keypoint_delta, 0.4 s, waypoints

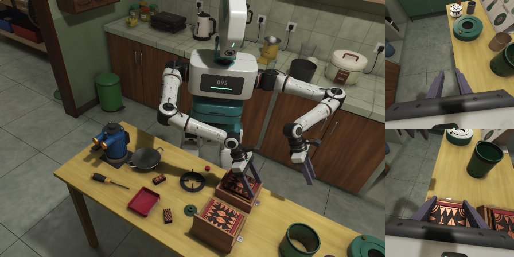R 349 958 744, 51 81 -30, -50 -1 -87, 84. L 590 898 758, 50 82 -29, -51 0 -86, 36. Base. Camera 1056, 4 65 76, 100 -7 0

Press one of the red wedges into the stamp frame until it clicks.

R500515501498502503498502503 L501501499499500500499500500 B500500500
